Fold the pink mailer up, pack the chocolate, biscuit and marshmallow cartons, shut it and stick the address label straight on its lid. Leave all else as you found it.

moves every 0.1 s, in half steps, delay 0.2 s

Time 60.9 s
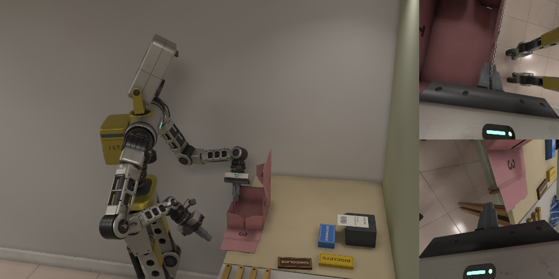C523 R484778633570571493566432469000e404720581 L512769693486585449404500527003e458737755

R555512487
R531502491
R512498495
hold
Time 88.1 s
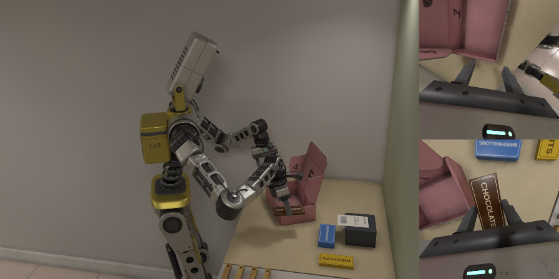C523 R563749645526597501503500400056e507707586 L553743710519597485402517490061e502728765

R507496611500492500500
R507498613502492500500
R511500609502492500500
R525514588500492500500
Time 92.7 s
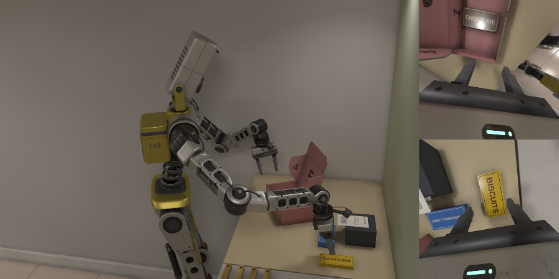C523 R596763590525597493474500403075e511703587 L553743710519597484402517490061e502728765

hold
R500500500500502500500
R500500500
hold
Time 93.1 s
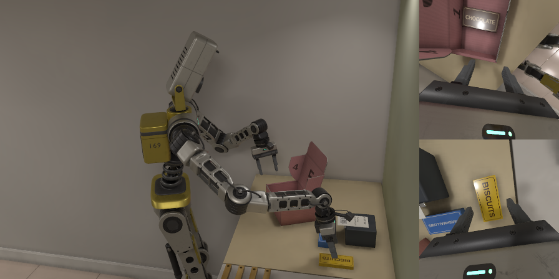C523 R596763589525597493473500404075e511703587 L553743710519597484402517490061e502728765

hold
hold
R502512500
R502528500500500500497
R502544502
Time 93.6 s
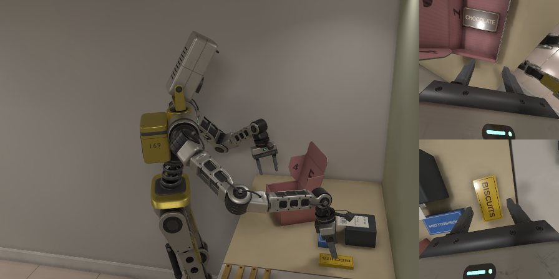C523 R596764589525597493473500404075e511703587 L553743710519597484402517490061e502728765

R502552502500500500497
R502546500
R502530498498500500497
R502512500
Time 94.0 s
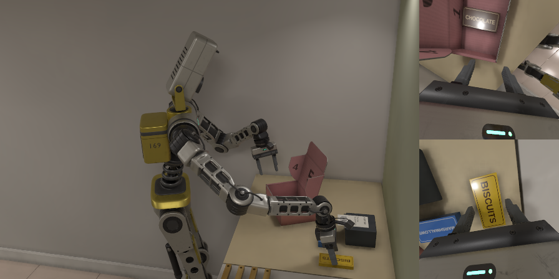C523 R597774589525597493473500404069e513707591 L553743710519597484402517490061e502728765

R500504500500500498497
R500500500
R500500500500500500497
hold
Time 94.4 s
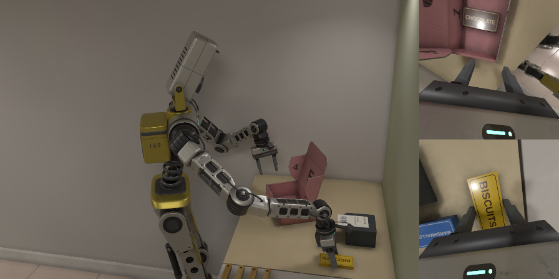C523 R597776589525596493473500404063e513707592 L553743710519597484402517490061e502728765

R500500500500500500497
hold
hold
R500500500500500500497
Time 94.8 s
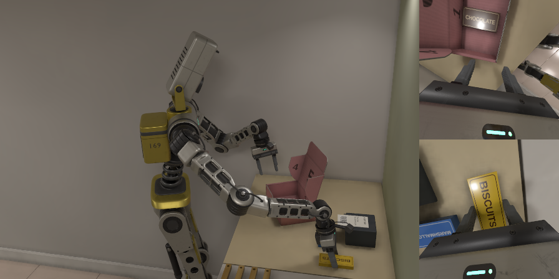C523 R597776589525597493473500404057e513707592 L553743710519597484402517490061e502728765

R500498500
R500492500
R500482500
R498470500
R498462500
R498466500
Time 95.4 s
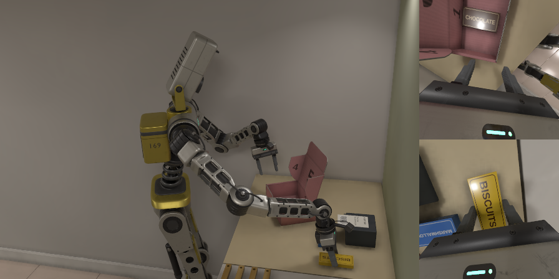C523 R597774589525597493473500404056e512707591 L553743710519597484402517490061e502728765

R498476502
Re501490492
hold
hold
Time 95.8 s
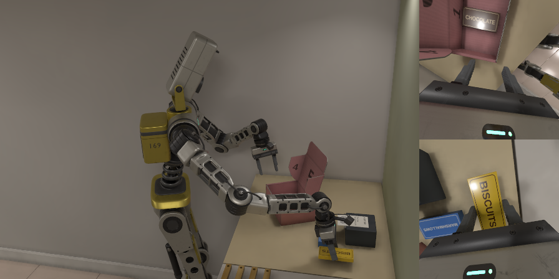C523 R596767589525597493473500404057e511704588 L553743710519597484402517490061e502728765

hold
R489492517500498500500
R477484538500494500500
R461476563500490500500
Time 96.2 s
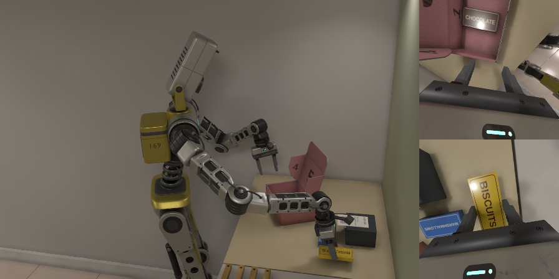C523 R597767589525597493473500404057e511704588 L553743710519597484402517490061e502728765

R449470584500486500500
R442466594500484500500
R440464595500486502500
R442466596502486502500
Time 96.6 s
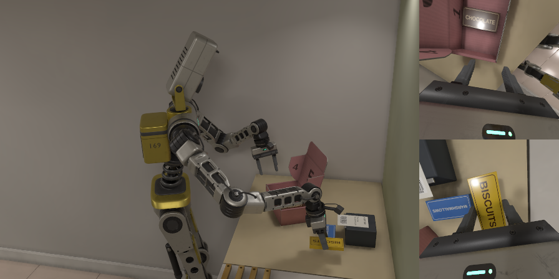C523 R587761605526596495481500402057e505704582 L553743710519597484402517490061e502728765

R444466596502484500500
R444466596500484500500
R448470600500486502500
R457474605500486502500e531514533
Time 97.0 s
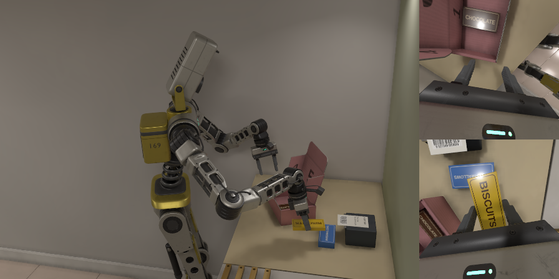C523 R576755622526596498491500400057e503704581 L553743710518597484402517490061e502728765

R469478610500486500500e540516545
R479486613502488500500
R489490613502488500500
R494494616500488502500
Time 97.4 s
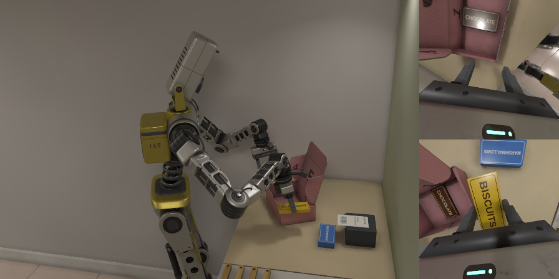C523 R566748648526596500503500400057e511709592 L553743710519597484402517490061e502727765

R499496614500490500500
R507504609502490500500
R518514596502492500500
R531536563500494500500
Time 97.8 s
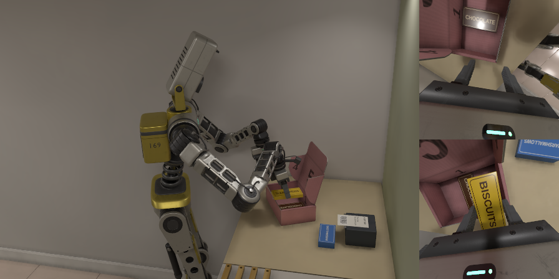C523 R565748672526597503511500401057e521713610 L553743710519597485402517490061e502727765

R540556529
R530568506
R514572499
R506572499e488518501
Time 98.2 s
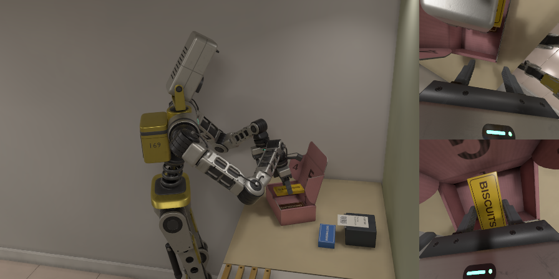C523 R571755684525597503514500401057e524714619 L553743710519597484402517490061e502727765

R504564498e490514501
R502544498
R500522500
R498508500
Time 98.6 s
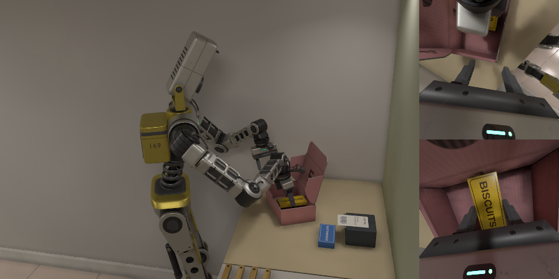C523 R573771684525597503514500401057e521718621 L553743710519597484402517490061e502728765

R500502500
hold
hold
R500500498500500500517
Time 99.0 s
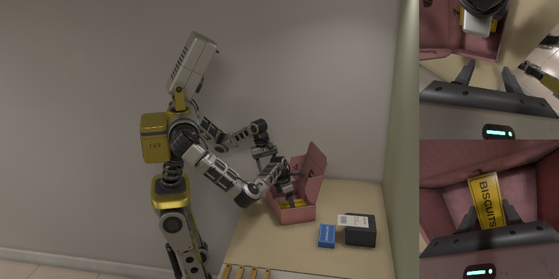C523 R573773684526597504514500401057e521719621 L553743710519597484402517490061e502728765

hold
hold
hold
R500498500
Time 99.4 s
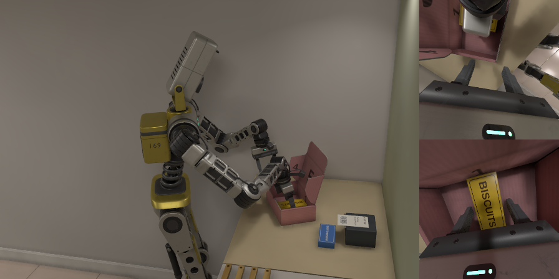C523 R573773684526597504514500401074e520719621 L553743710519597484402517490061e502728765

R500484500
R498464500
R492440497
R482422497500500500505
R469412487500496502500
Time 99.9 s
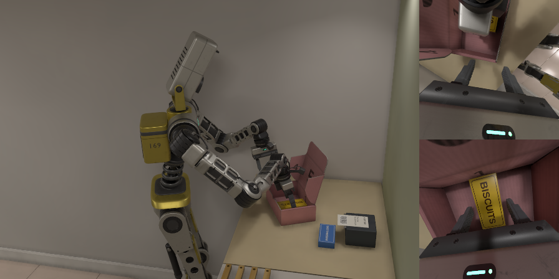C523 R572765684526597504514500401074e522717620 L553743710519597484402517490061e502728765

R468418469498490502500
R489442435496474506500
R516464407493458509500
R533480392491450509500e490452421
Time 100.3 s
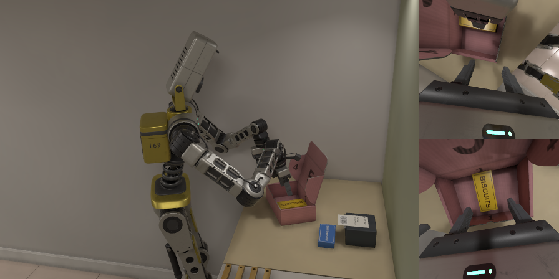C523 R567749677524597505523499403079e522712611 L553743710519597484402517490061e502728765

R537486389491450509500
R537486389491450509500
R537486391491450509500
R537488391491448509500
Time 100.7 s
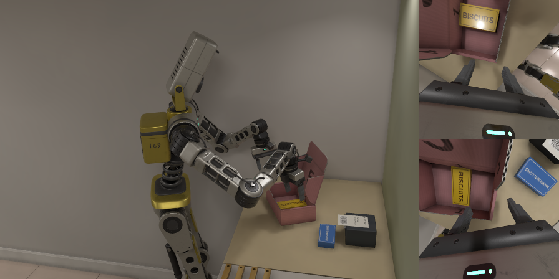C523 R575745653515599506557496418079e520703596 L553743710519597484402517490061e502728765

R539494391491448509500
R547510396491448509500
R552532406491450509500
R556560432493456507500
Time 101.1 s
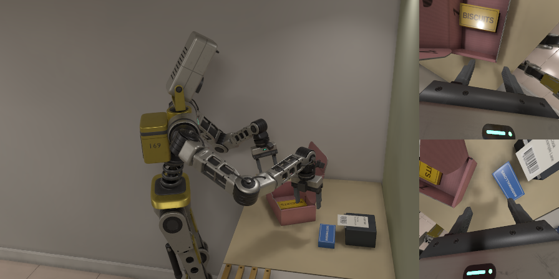C523 R584744630506600504584498446079e519696591 L553743710519597484402517490061e502728765

R556578458494466505500
R544574480494476503500
R529552490496484500500
R514526497
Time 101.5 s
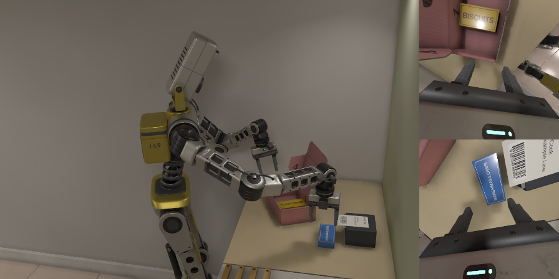C523 R595758619499600501595501469079e525697600 L553743710519597484402517490061e502728765

R506508500498498500500
R502502500
hold
R500504500
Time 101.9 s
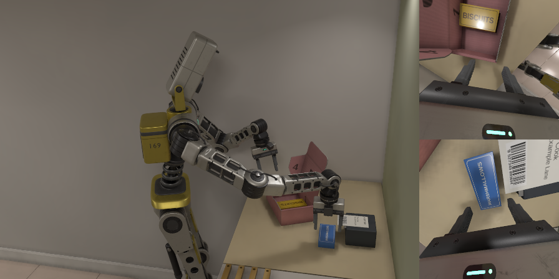C523 R597761618500600500596501472079e527698603 L553743710519597484402517490061e502728765

R500512502
R500524502
R500538500
R500546500500500498497
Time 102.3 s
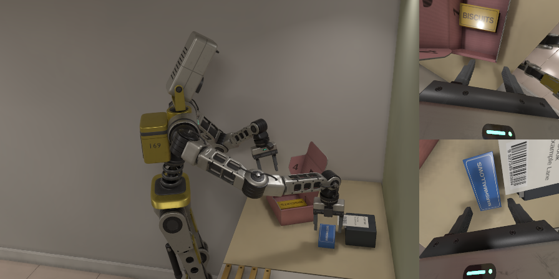C523 R597764618500600500596500472079e527699604 L553743710519597484402517490061e502728765

R500548500
R502544500
R502532500500500500497
R500522500
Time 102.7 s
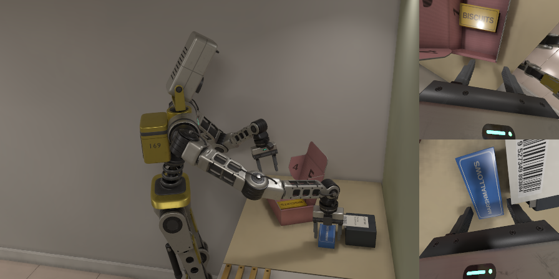C523 R597774618500600500596500472076e527702608 L553743710519597484402517490061e502728765

R500510500500500500497
hold
R500498500500500500497
hold
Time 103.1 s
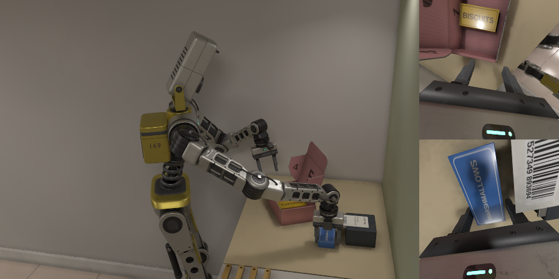C523 R597777618500600500596500472070e528703610 L553743710519597484402517490061e502728765

R500500500500500500497
hold
R500500500500500500497
hold
